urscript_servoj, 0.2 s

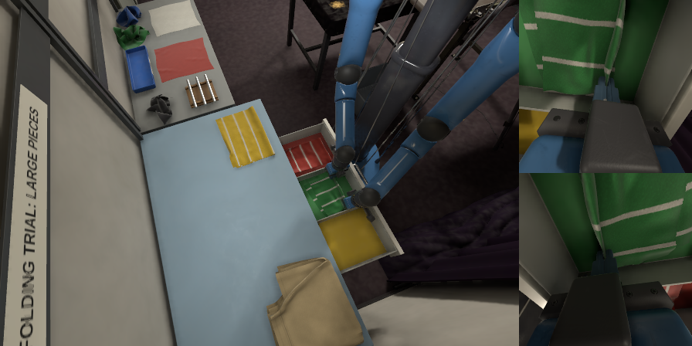R joints -41 8 58 0 -67 -21, 356 24 707, 0 0 -100, 88 -48 0, 4. L joints -3 9 56 12 -71 -120, 428 155 709, -9 -19 -98, -88 48 -1, 4. Torso joints 780. Base. Camera 923 110 1826, -28 -30 -91, -67 74 -4
servoj([-0.7146, 0.1463, 1.0171, -0.0009, -1.1650, -0.3604]) # right
rq_move(243) # right
servoj([-0.0505, 0.1633, 0.9812, 0.2051, -1.2359, -2.0969]) # left
rq_move(245) # left
set_torso([0.780])
set_base([0.000, 0.000, 0.0000])

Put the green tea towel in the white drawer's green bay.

servoj([-0.7153, 0.1406, 1.0329, 0.0007, -1.1766, -0.3597]) # right
rq_move(201) # right
servoj([-0.0463, 0.1581, 0.9888, 0.2018, -1.2400, -2.0995]) # left
rq_move(196) # left
set_base([0.000, 0.000, 0.0001])
